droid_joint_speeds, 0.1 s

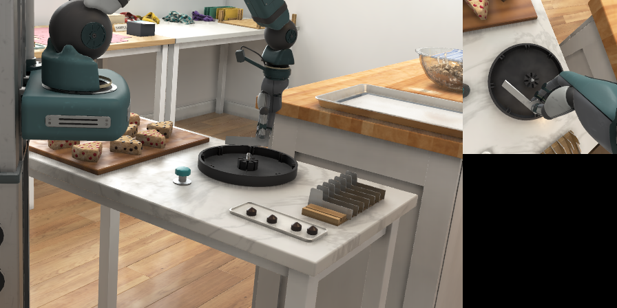R joints -25 38 103 38 -43, 479 179 107, -23 -55 -80, 31 74 -60, 0, tips 15 41 123, 24 54 125, 6 53 125. Torso joints 670. Base. Camera 56 -1306 534, 22 93 -30, 98 -21 8

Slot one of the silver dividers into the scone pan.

[-0.32, -0.07, 0.10, -0.03, -1.29, 1.00, 0.000, 0.000, 0.000, 0.000, 0.000, 0.000, 0.000, 0.000, 0.000, 0.000, 0.000, 0.000, 0.00]
